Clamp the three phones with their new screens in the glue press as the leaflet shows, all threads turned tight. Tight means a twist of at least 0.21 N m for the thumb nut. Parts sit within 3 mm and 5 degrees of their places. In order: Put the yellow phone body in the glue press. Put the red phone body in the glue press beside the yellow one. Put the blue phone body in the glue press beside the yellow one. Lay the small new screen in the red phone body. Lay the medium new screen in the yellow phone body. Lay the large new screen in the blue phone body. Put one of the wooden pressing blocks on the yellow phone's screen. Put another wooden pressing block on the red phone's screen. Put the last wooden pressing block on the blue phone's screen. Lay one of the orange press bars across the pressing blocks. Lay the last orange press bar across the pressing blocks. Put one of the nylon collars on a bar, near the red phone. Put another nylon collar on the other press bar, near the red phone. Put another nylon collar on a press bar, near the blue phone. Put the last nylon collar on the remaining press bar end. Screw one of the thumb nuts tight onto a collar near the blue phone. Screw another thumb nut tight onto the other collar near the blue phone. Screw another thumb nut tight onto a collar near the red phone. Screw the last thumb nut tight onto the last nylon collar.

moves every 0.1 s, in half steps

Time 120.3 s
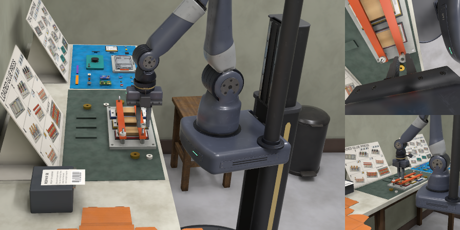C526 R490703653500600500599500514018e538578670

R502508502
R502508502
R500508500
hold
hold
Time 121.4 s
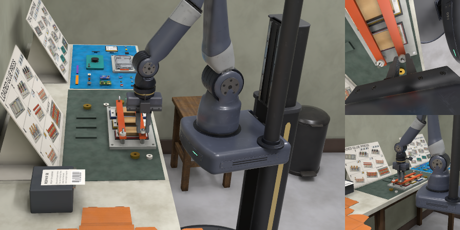C526 R490708653500600500599500513018e534579669

R500514500
R500512500
hold
hold
R502500502
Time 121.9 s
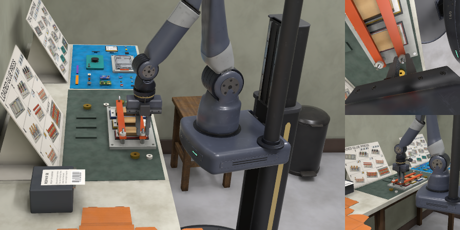C526 R490710653500600500599500514018e531579668

hold
hold
R500498500500500500510
hold
hold
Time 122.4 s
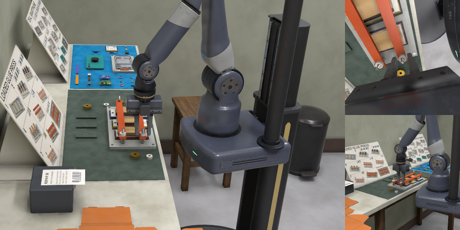C526 R490710653500600500599500514028e531579668

hold
R500496502
R500486502
R500472500
R505462488
R510460475500500500503
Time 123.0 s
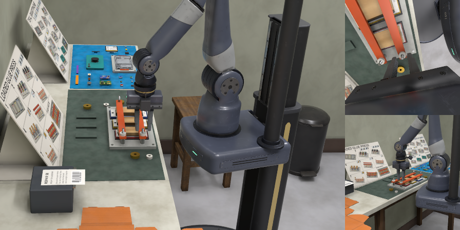C526 R491704652500600500599500514028e537578670

R515482461
R518510449
R518538445
R518554447
R517554459
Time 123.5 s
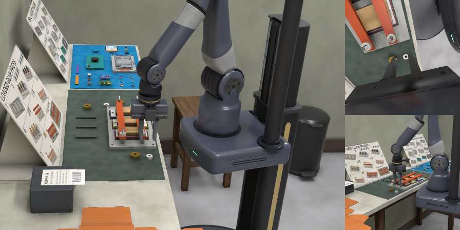C526 R495707640500600501599500514031e533580663

R512542475
R505522488
hold
R500500500
hold
hold
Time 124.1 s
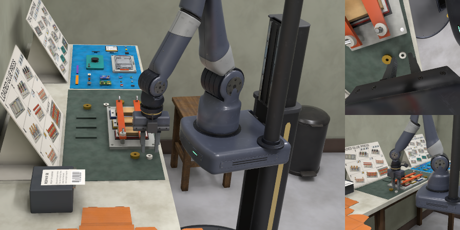C526 R497715635500600500599500514031e528582657

R502510502
R502520502
R502522502
R500520500
R500512500
